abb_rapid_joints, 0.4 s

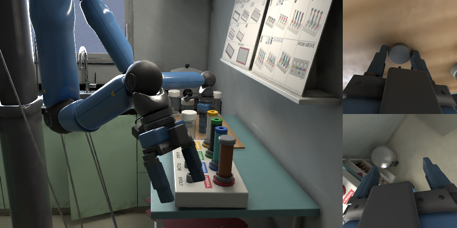R joints 42 -5 127 -1 -93 1, 376 -485 178, 34 -32 -88, -68 -73 0, 94. L joints 9 22 69 0 -91 -37, 561 290 25, 0 0 -100, -47 -88 0, 53. Torso joints 800. Base. Camera 310 -1028 486, 7 96 -28, 100 -7 2
T_ROB_R: MoveAbsJ [42.1,-4.9,126.5,-0.5,-93.5,0.6], vmax, fine, tool0;
T_ROB_R: g_MoveTo 94.0;
T_ROB_L: MoveAbsJ [8.7,21.7,69.1,-0.1,-90.9,-36.6], vmax, fine, tool0;
T_ROB_L: g_MoveTo 53.1;
Set_torso [800.4];
Set_base [0.0,0.0,0.0];

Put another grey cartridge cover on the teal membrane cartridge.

T_ROB_L: MoveAbsJ [8.6,21.7,68.6,-0.1,-90.3,-36.5], vmax, fine, tool0;
T_ROB_L: g_MoveTo 42.1;
Set_base [0.0,0.2,0.0];
